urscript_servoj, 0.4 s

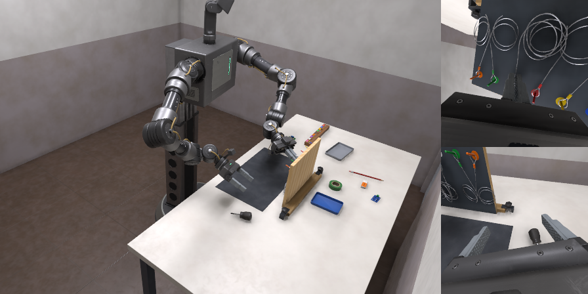R joints 55 70 -121 124 58 -42 -140, 488 -406 124, 91 0 -41, 11 -96 25, 110. L joints 80 -10 -125 77 10 -56 -71, 634 -195 179, 83 -49 -26, 51 86 0, 3. Torso joints 789. Base. Camera 875 -1486 1031, -37 76 -54, 88 47 6
servoj([0.9640, 1.2245, -2.1182, 2.1614, 1.0172, -0.7276, -2.4370]) # right
rq_move(1) # right
servoj([1.4036, -0.1732, -2.1743, 1.3386, 0.1718, -0.9819, -1.2339]) # left
rq_move(247) # left
set_torso([0.789])
set_base([0.000, 0.000, 0.0000])

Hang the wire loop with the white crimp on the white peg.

servoj([1.4012, -0.1745, -2.1785, 1.3330, 0.1755, -0.9793, -1.2334]) # left
rq_move(197) # left
